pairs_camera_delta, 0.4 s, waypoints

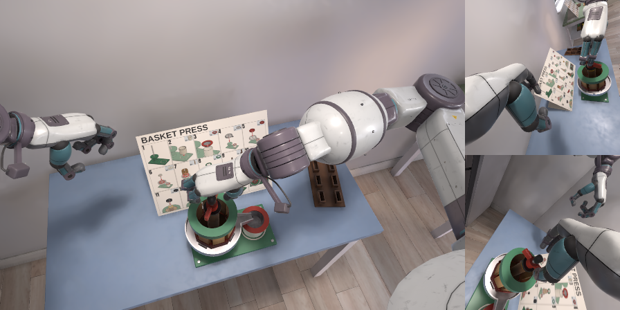R -50 101 769, -15 39 91, -99 -1 -16, 56, tips 21 19 153, 30 96 155, 5 95 155. L -317 13 704, 0 56 83, -63 65 -44, 23, tips 24 -28 133, 25 -88 135, 8 -54 93. Base. Camera 1018, 3 -56 -83

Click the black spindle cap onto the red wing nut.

R: position x=+1 y=-15 z=-39 rotation rx=+0.1 ry=-0.9 rz=-1.2 grip=+1 thumb thumb_x=+0 thumb_y=+0 thumb_z=+0 index index_x=+0 index_y=+0 index_z=+0 middle middle_x=+0 middle_y=+0 middle_z=+0 | L: position x=+0 y=+0 z=+0 grip=+1 thumb thumb_x=+0 thumb_y=+0 thumb_z=+0 index index_x=+0 index_y=+0 index_z=+0 middle middle_x=+0 middle_y=+0 middle_z=+0 | base forward=+0 left=+0 turn_left=+0.0
